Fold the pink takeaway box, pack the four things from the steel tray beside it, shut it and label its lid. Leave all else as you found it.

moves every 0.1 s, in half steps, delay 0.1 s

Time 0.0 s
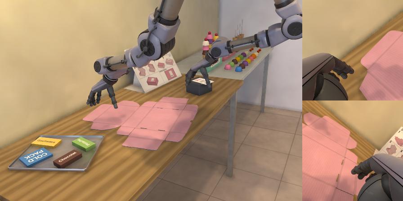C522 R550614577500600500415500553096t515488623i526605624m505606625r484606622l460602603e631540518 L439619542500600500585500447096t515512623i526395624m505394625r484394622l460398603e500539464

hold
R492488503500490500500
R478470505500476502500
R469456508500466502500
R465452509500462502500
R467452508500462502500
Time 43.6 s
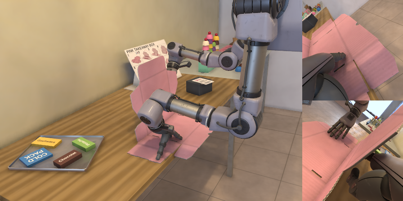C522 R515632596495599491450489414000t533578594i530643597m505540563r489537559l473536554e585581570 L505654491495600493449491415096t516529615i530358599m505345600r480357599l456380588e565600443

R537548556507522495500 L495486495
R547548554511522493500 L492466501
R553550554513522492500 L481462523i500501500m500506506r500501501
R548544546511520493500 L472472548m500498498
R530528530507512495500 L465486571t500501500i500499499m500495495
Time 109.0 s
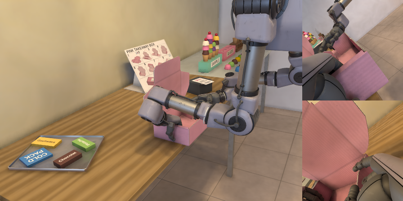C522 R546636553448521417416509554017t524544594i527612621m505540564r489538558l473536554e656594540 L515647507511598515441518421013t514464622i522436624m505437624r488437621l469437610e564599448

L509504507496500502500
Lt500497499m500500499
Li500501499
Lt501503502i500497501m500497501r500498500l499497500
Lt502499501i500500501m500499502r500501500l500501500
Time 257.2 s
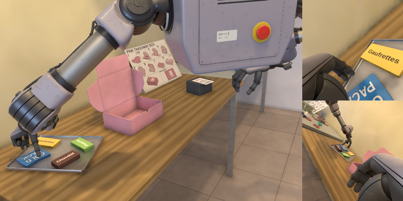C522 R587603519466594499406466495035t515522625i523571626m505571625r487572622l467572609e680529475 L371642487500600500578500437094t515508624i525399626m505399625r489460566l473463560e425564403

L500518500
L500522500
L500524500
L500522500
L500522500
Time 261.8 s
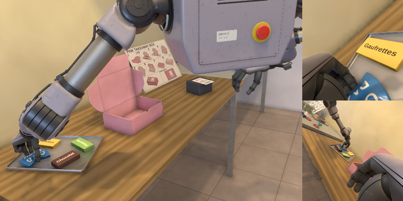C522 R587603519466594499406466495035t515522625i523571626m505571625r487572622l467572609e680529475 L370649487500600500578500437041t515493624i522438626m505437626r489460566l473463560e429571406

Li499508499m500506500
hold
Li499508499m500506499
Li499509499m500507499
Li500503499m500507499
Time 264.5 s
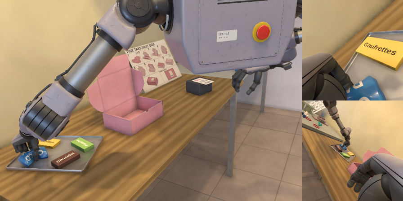C522 R587603519466594499406466495035t515522625i523571626m505571625r487572622l467572609e680529475 L370649487501600500578499437006t515479624i520457623m505457623r488457556l472460551e430571406

L502500500t502482496
L502498500
L500496500
L500496500
L500492500
L500488502
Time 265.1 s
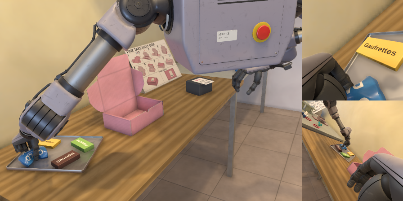C522 R587603519466594499406466495035t515522625i523571626m505571625r487572622l467572609e680529475 L371648487500600500578500437006t514478624i520457623m505457624r488457556l472460551e429571406

L498482502
L498478502
L500474500
L500470500
L500464498
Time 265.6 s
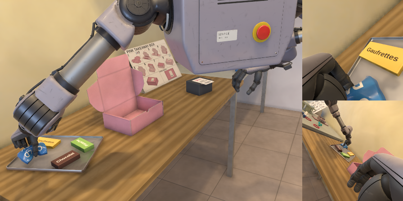C522 R587603519466594499406466495035t515522625i523571626m505571625r487572622l467572609e680529475 L371643487500600500578500437006t514478624i520457623m505456624r488457556l472460551e426567404

L498462500
L498458500
L500460500
L500472500
hold
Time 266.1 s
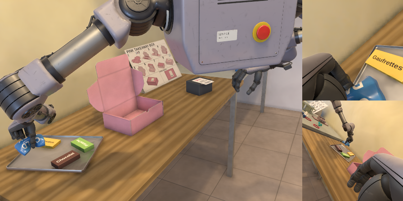C522 R587603519466594499406466495035t515522625i523571626m505571625r487572622l467572609e680529475 L370633487500600500578500437006t514478624i520457623m505456624r488457556l472460551e419554401

hold
hold
L506498503500502500500
L534490516500512500500
L570482529500524500500
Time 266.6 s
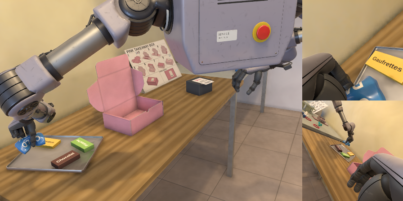C522 R587603519466594499406466495035t515522625i523571626m505571625r487572622l467572609e680529475 L371633488500600500577500436006t514478624i520457623m505456624r488457556l472460551e417552401

L594482540500532500500
L605484545500536500500
L609488546500538500500
L609488544500538498500
L609486546500538498500
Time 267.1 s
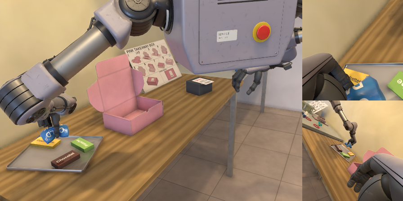C522 R587603519466594499406466495035t515522625i523571626m505571625r487572622l467572609e680529475 L396629498499600500555500416006t514478624i520457623m505456624r488457556l472460551e421557399

L609486546500538498500
L609486546500538500500
L609488546500538500500
L603488549500536498500
L600488556500538498500
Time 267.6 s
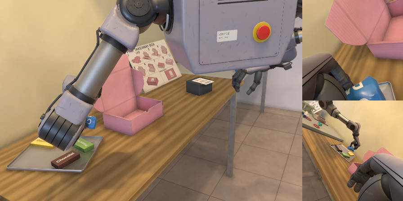C522 R587603519466594499406466495035t515522625i523571626m505571625r487572622l467572609e680529475 L424625510500600500524500403006t514478624i520457623m505456624r488457556l472460551e438578404

L593490565500538500500
L586494574500538500500
L576496587500538500500
L567498594500538500500
L563498599500538500500
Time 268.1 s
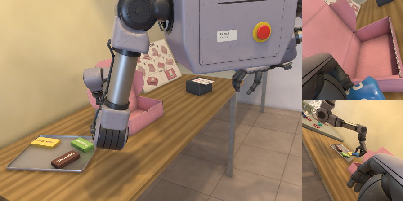C522 R587603519466594499406466495035t515522625i523571626m505571625r487572622l467572609e680529475 L446624529500600500491500400006t514478624i520457623m505456624r488457556l472460551e463596427

L563498601500538500500
L561498601500538500500
L560500601500538500500
L559500597500538500500
L556502592500536500500
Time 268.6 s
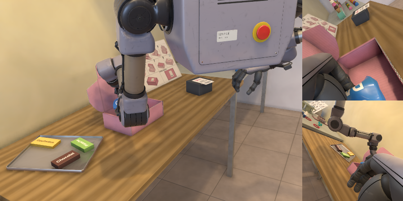C522 R587603519466594499406466495035t515522625i523571626m505571625r487572622l467572609e680529475 L462624555500600500458500409006t514478624i520457623m505456624r488457556l472460551e478595459

L548516578500530500500
L536532560500522500500
L523556535502512500500
L510572517502504500500
L502578504
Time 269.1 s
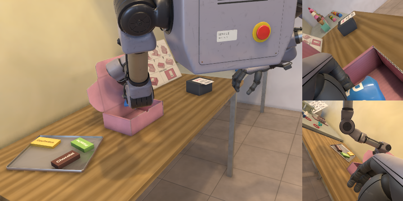C522 R587603519466594499406466495035t515522625i523571626m505571625r487572622l467572609e680529475 L472632571500600500440500420006t514478624i520457623m505456624r488457556l472460551e483586478

L500572500
L500560498
L500548498
L498526500500500500500
hold
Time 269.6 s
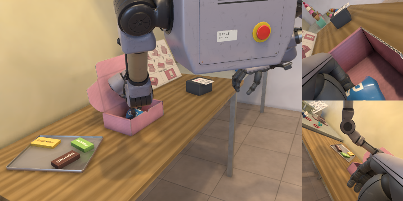C522 R587603519466594499406466495035t515522625i523571626m505571625r487572622l467572609e680529475 L472648571500600500440500420006t514478624i520457623m505456624r488457556l472460551e482585479

hold
hold
Li500504498m500505497
Lt501492499i501492503m500492501r500501502l500501502
Lt501508501i503469506m500469504r500502506l500501504
Lt501519501i504454503m500459502r500501507l500501506
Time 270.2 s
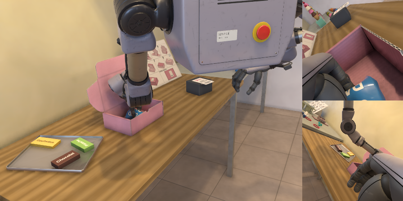C522 R587603519466594499406466495035t515522625i523571626m505571625r487572622l467572609e680529475 L472648571500600500440500420008t514478624i520456623m505454625r488458556l472460551e482585479

Lt501520500i504462499m500462498r500500507l500500506
Lt500515499i503474494m500474495r500501505l500501504
Lt500509498i502485493m500484495l500501503
Lt500502500i501495498m500498500
Lt500498500i500502501m500504501
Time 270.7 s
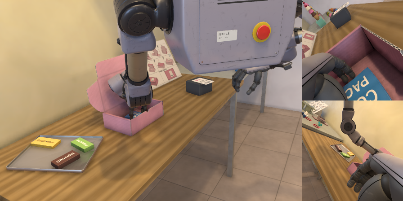C522 R587603519466594499406466495035t515522625i523571626m505571625r487572622l467572609e680529475 L472648571500600500440500420082t515501624i525405624m505403624r489460566l473462559e482585479

Lt500496501i499506503m500506502
hold
hold
Lm500501500
hold
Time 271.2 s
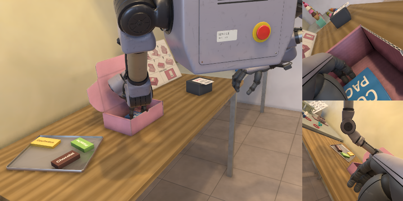C522 R587603519466594499406466495035t515522625i523571626m505571625r487572622l467572609e680529475 L472648571500600500440500420075t515499625i525409625m505408625r489460566l473462560e482585479

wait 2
L500498500
L500496500
L500496500
L502496500
L502494500
L500494500
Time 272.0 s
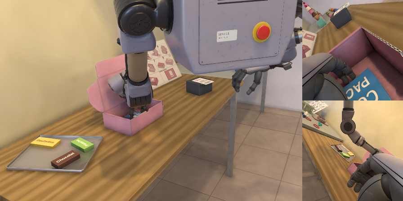C522 R587603519466594499406466495035t515522625i523571626m505571625r487572622l467572609e680529475 L472647571500600500440500420075t515499625i525409625m505408625r489460566l473462560e482585479

L500494500
L500492500
L500490500
L500488500
L500488500
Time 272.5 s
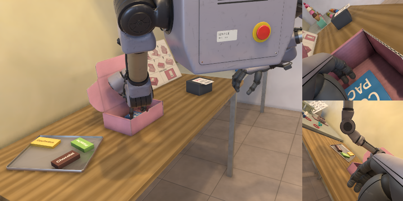C522 R587603519466594499406466495035t515522625i523571626m505571625r487572622l467572609e680529475 L472645571500600500440500420075t515499625i525409625m505408625r489460566l473462560e482586479

L500486500
L500482500
L500478500
L500478500
L500484500
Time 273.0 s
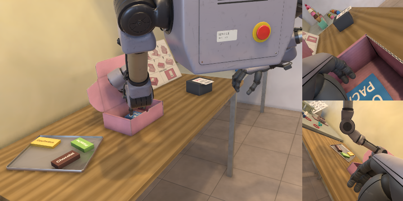C522 R587603519466594499406466495035t515522625i523571626m505571625r487572622l467572609e680529475 L472640571500600500440500420075t515499625i525409625m505408625r489460566l473462560e482586479

hold
hold
hold
L498462496i500499500m500499500
L492428487
L475428461500498500500
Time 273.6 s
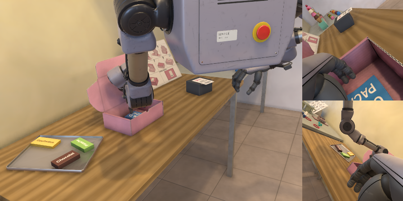C522 R587603519466594499406466495035t515522625i523571626m505571625r487572622l467572609e680529475 L472637571500600500440500420075t515499625i525408625m505408625r489460566l473462560e483586478

L457460431500494500500
L444484408500492500500
L441494401498492500500
L439496401498492500500
L439498401500492498500
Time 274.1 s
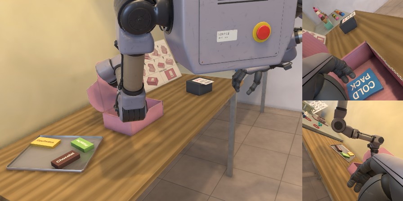C522 R587603519466594499406466495035t515522625i523571626m505571625r487572622l467572609e680529475 L462626554500600500444500417076t515499625i525408625m505407625r489460566l473462560e475593462

L439498401500492498500
L439498401498492500500
L436498408498492500500
L431500416500492500500
L423500431500492498500
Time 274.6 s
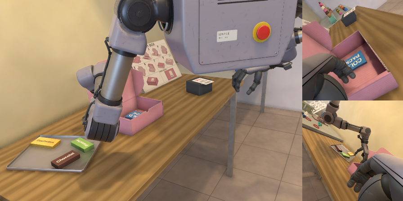C522 R587603519466594499406466495035t515522625i523571626m505571625r487572622l467572609e680529475 L446625528499600500451500413076t515499625i525408625m505407625r489460566l473462560e453592433

L413502449500492498500
L399504469500492500500
L393506486500492500500
L388508494500492500500
L387508499500492500500
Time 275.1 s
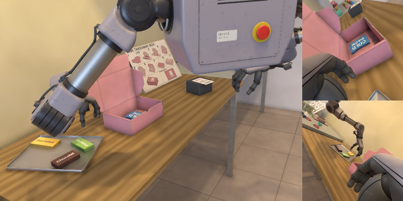C522 R587603519466594499406466495035t515522625i523571626m505571625r487572622l467572609e680529475 L423626517500600500457500410076t515499625i525408625m505407625r489460566l473462560e428573417

L383508499500492500500
L383506501500492500500
L383508499500492502500
L385508499500492502500
L385508499500492502500
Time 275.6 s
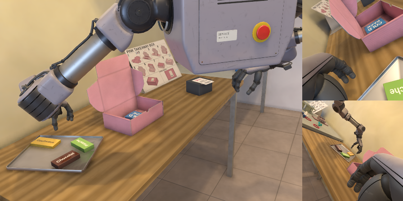C522 R587603519466594499406466495035t515522625i523571626m505571625r487572622l467572609e680529475 L393628516501600500463500407076t515499625i525408625m505407625r489460566l473462560e420566425

L391506500500492502500
L434506501
L474504499
hold
hold
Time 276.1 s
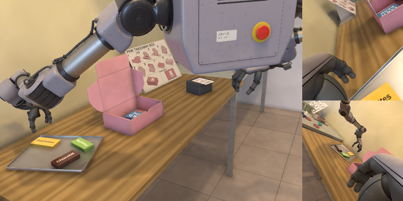C522 R587603519466594499406466495035t515522625i523571626m505571625r487572622l467572609e680529475 L372629516500600500468500405076t515499625i525408625m505407625r489460566l473462560e419564439

L502532500
L504564499
L508576501
L504564501
L498554500
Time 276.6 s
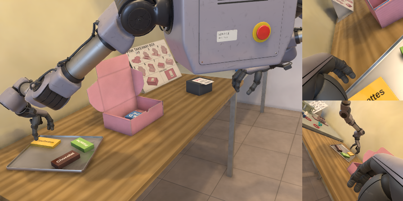C522 R587603519466594499406466495035t515522625i523571626m505571625r487572622l467572609e680529475 L373639516500600500468500405076t515499625i525408625m505407625r489460566l473462560e422567445

L500546500
L502528500
hold
hold
hold
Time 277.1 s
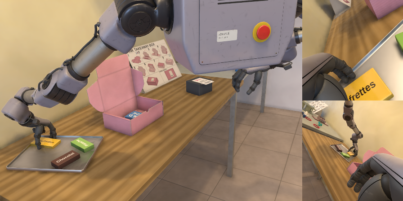C522 R587603519466594499406466495035t515522625i523571626m505571625r487572622l467572609e680529475 L373649516500600500468500405076t515499625i525408625m505407625r489460566l473462560e424567453

Lt500499500i500502500m500502500
Lt500496500i500505500m500505500
Lm500505500
Lt500496500i500505500m500505500
Lt500496500i500505500m500505500
Lt500496500i500505500m500505500
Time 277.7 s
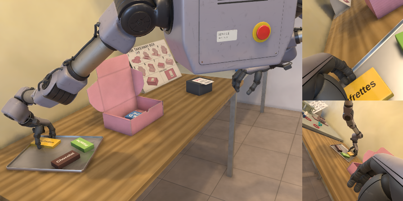C522 R587603519466594499406466495035t515522625i523571626m505571625r487572622l467572609e680529475 L373649516500600500468500405067t515495625i524413625m505412625r489460566l473462560e424567453

Lt500496500i500505500m500505500
Lt500496500i500505500m500505500
Lt500496500i500505500m500505500
Lt500501500i500501500m500505500
Lt500496500i500501500m500501500
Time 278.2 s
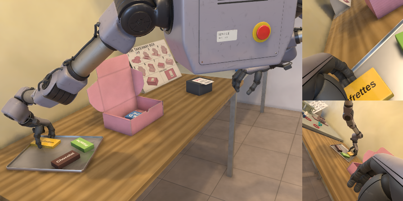C522 R587603519466594499406466495035t515522625i523571626m505571625r487572622l467572609e680529475 L373649516500600500468500405056t515491625i523420625m505420625r489460566l473462560e424567453

L500502500t500493500i500502500r500500497l500500497
hold
Li500503500m500502500r500500497
Lm500503500r500500497l500500498
Ll500500498
Lr500499498l500500498
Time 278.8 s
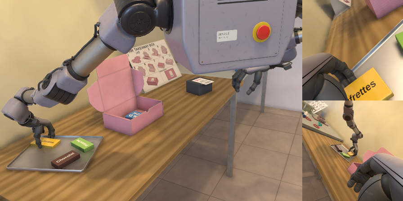C522 R587603519466594499406466495035t515522625i523571626m505571625r487572622l467572609e680529475 L373649516500600500468500405055t515490625i523420626m505420625r489460562l473462556e424567453

hold
hold
Lr500499499l500499499
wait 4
L500498500
L500484500
L500470500
L500460498
